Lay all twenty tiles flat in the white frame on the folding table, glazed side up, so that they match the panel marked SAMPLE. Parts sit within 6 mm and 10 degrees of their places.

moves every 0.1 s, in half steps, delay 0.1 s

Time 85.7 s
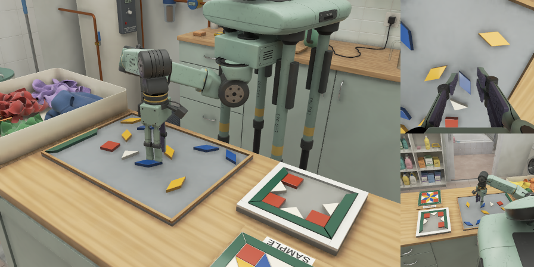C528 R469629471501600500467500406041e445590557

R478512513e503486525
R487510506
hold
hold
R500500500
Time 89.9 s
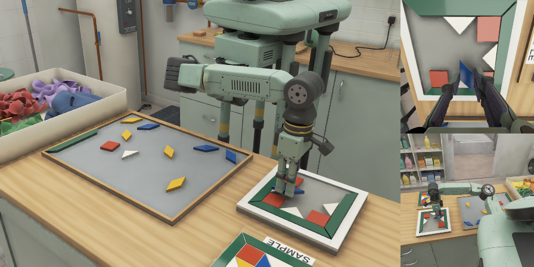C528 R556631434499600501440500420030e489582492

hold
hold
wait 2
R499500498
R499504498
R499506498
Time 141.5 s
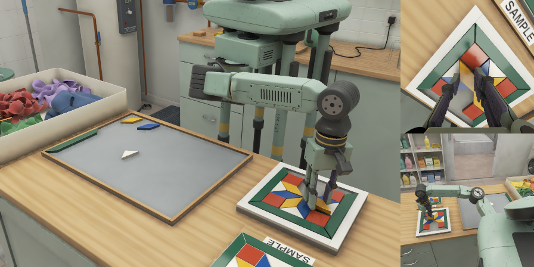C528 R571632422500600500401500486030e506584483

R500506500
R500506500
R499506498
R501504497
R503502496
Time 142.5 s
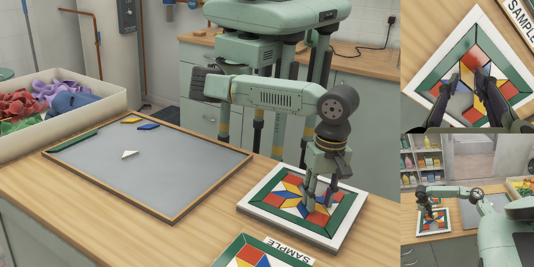C528 R571634421500600500401500486036e506585483

hold
hold
R500490500
R497480504
R481476512500504500500
R461480521500510500500
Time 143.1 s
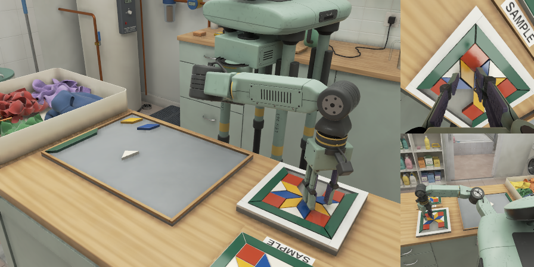C528 R571631422500600500401500486035e506584483

R435484532500516500500
R418484543500518500500
R403488552500522500500
R392492558502526499500e404490568
R387494560503528501500e405506569
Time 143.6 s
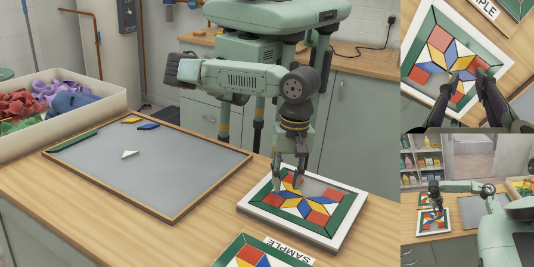C528 R550627433500600499400500503035e489579493

R389498559503526501500e409526565
R387500560502526499500e412524575
R384500559502526499500e422512586
R389500559503526501500e433504591
R389502559503528501500e441504594
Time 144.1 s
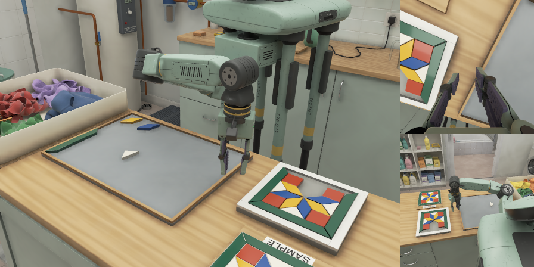C528 R517626450500600499404501529035e461583519

R389500559503526501500e448506597
R389500559503526501500e456510596
R389500559503526501500e464508598
R389500559500526500500e475496602
R389500559500526500500
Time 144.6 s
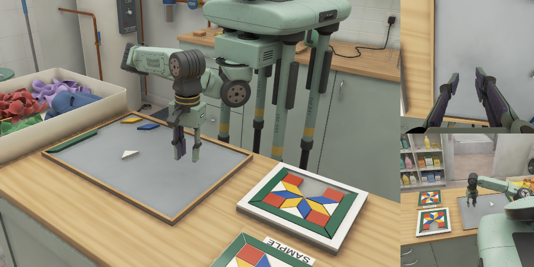C528 R487626466501600500414501552035e449584546

R389500559501526502500
R391504559503526501500
R392508556503526501500
R402510551501522502500
R419512544501518502500
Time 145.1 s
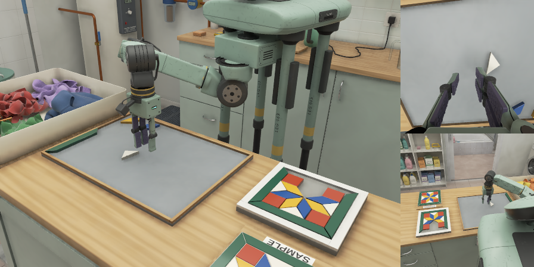C528 R458628481500600500429500570035e446587569

R442514531500512500500
R460514522500506500500
R475512512
R486510507
R495506503501500502500
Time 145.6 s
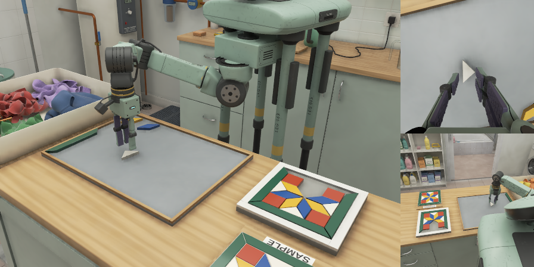C528 R448631487501600500433501574035e446589575

hold
hold
hold
hold
R502512499
R501522497
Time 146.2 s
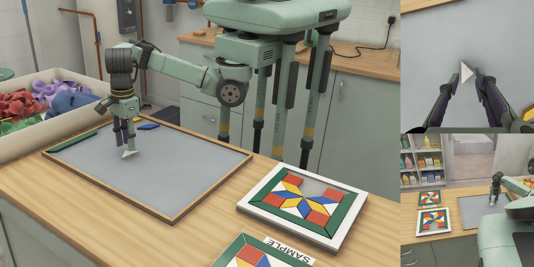C528 R448631487500600500433500574035e446590575

R501526497
R502522499
R500514500
R500506500500502500487
hold
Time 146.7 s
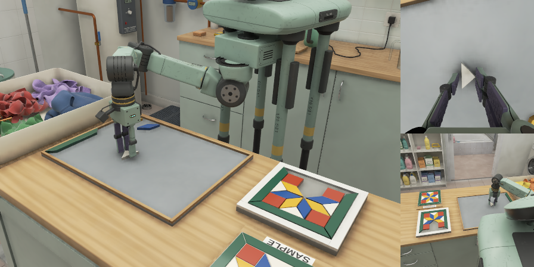C528 R448637487500600500433500574035e445592575

R500500500500500500500
hold
hold
hold
R500498500
R500488500
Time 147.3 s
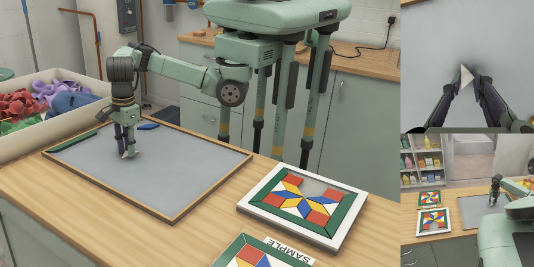C528 R448637487500600500433500575026e445592575

R504474498500498500500
R519466493500492500500
R540466487500484500500
R565470479500474500500
R584472472500464500500e500490455
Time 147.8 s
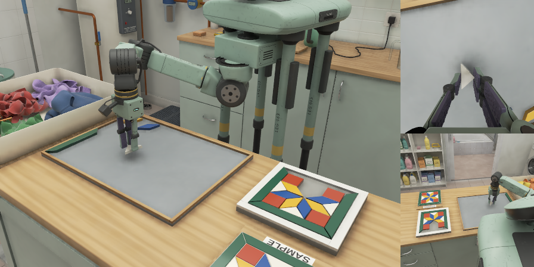C528 R452631485500600500429500571025e446589573

R599478465500458500500e499492445
R608484462500456500500e503488434
R615490461501454497500e506490426
R616496460501452497500e508494418
R612500460499454498500e512496416
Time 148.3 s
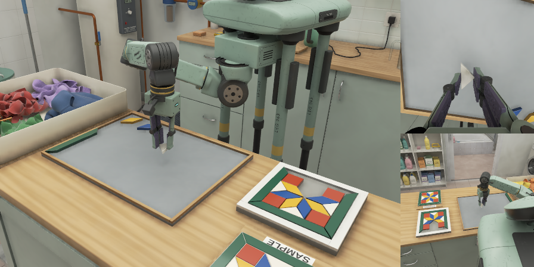C528 R479625476499600500408499538025e447585557

R614500459499454498500
R613500462499454498500
R613500462500452500500
R615500461500452500500
R616500458499452498500
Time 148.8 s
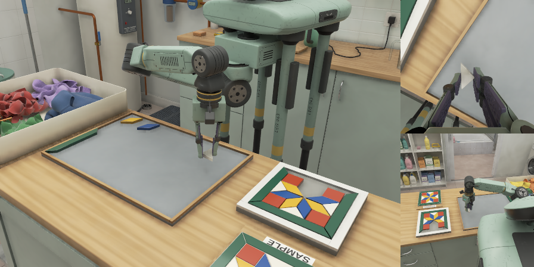C528 R510625466499600501400499495025e453583533

R616500458499454498500
R613500462499454498500
R613500462499454498500
R614502459499454498500e575512412
R614506459497452499500
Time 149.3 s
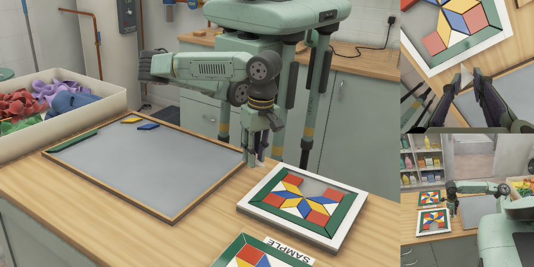C528 R544625454499600501414500449025e475583502

R610510461497454499500
R600512464497460499500
R585514469499470498500
R562516476499480498500
R541516484499488498500
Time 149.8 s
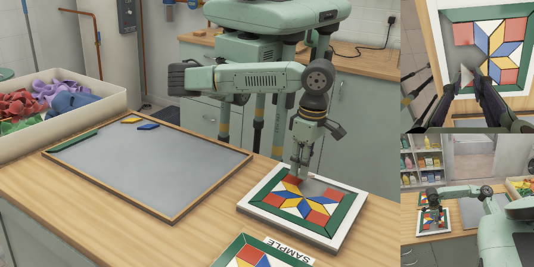C528 R569628446499600501436500423025e492585489

R524516490
R511512495
R504506498
R500502500
hold
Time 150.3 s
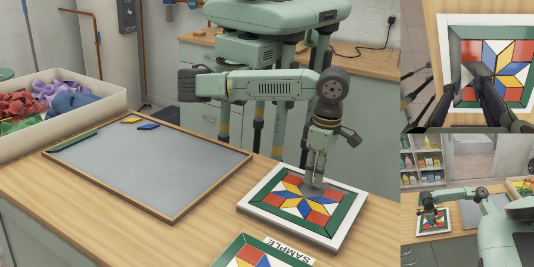C528 R576631444500600500440500420025e497586485

hold
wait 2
R497504499
R497508499
R498508501
R498506501
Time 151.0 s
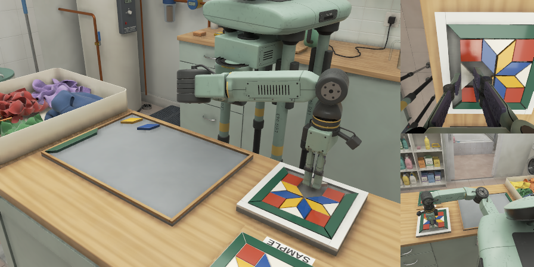C528 R575632443500600500440500420025e497587485

R500506500
R500506500
R500506500
R500506500
R502506499
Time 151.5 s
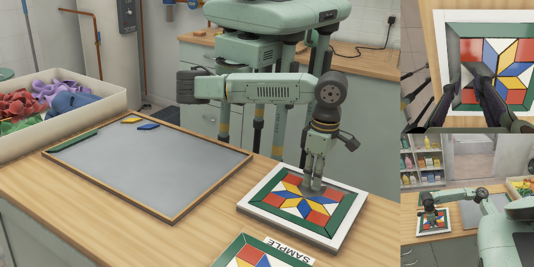C528 R575634444500600500440500420025e497588485

R502506499
hold
R500502500500500500510
R500500500500500500506
hold
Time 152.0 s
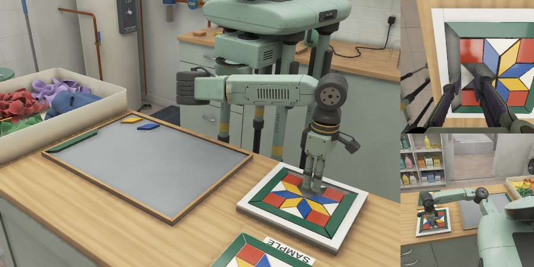C528 R575635443500600501440500420027e497588485

hold
hold
hold
R500490500
R497478504
R483474515500498500500
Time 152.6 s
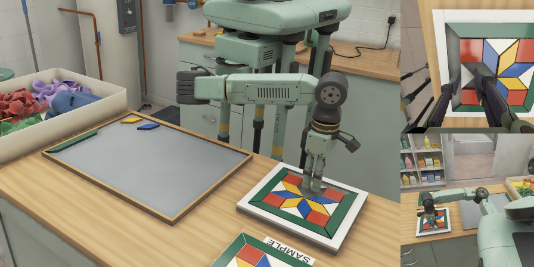C528 R575633444500600500440500420032e497588485

R462478528500496500509
R440478545500492500500
R422480559500488500500
R408484570500486500500
R398490577501484502500e402514573
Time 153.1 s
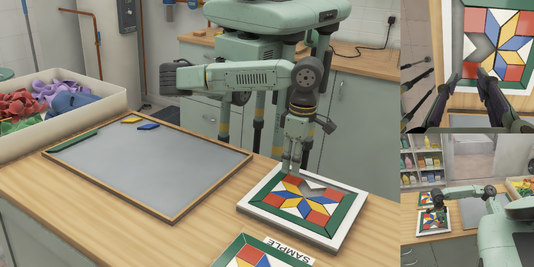C528 R561627455500600499446500416041e484585493

R393494582503484501500e405526578
R391498583503484501500e408510599
R391500583503484501500e415500616
R394500584503484501500e425496628
R394500584503484501500e434502637
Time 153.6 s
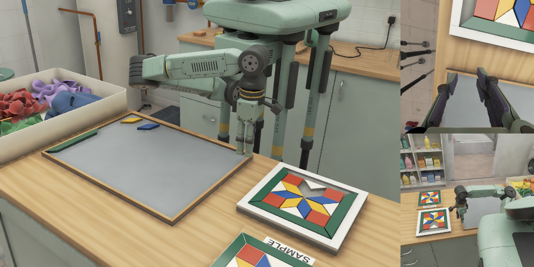C528 R532626476500600499459499409041e459588518

R393500582503484501500e448498648
R393500582503484501500e464492663
R393500582503484501500e481490673
R393500582503482501500e497498669
R391500583503482501500e512504668
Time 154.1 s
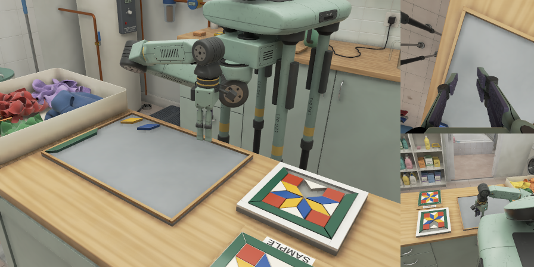C528 R504626498500600499473499404041e446588559

R393500582503484501500e528504660
R397502580501484502500e545500650
R395504581501484502500e560494640
R393506582503484501500e567490623
R404510572503486501500e556504595
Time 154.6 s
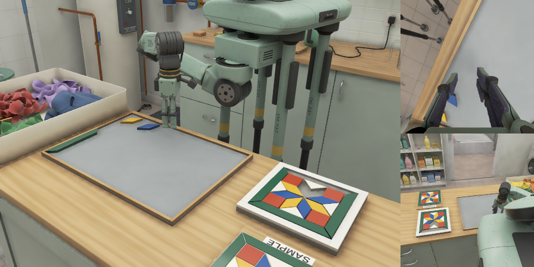C528 R473627522500600500489500401041e458589608

R418512560501490502500e551500571
R440514545501494502500e537500548
R460512531501496502500e517510525
R475512517e507512514
R487510509
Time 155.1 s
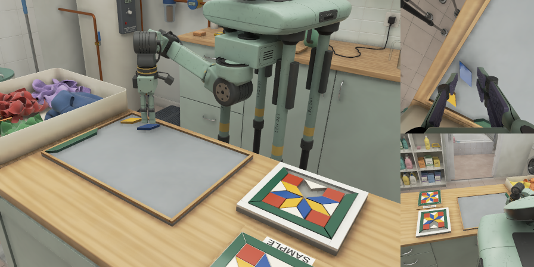C528 R458630532500600500495500400041e466591619

R495506503
hold
hold
hold
hold
R500512500
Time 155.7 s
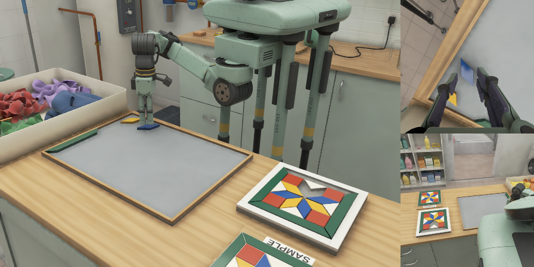C528 R457631533500600500495500400041e466592620

R500522500
R500526500
R500522500
R500514500
R500506500500500500486
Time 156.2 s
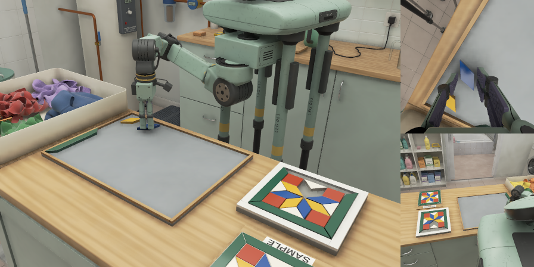C528 R457636533500600500495500400041e466594621

hold
hold
hold
hold
hold
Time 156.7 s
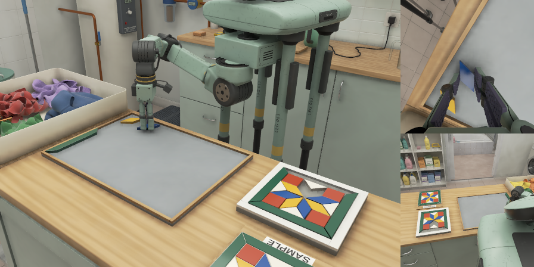C528 R457637533500600500495500400030e466594621

R500498500
R500488500
R503476496500498500500
R515468486500494500500
R533464472500490500500
R556468455500486500500
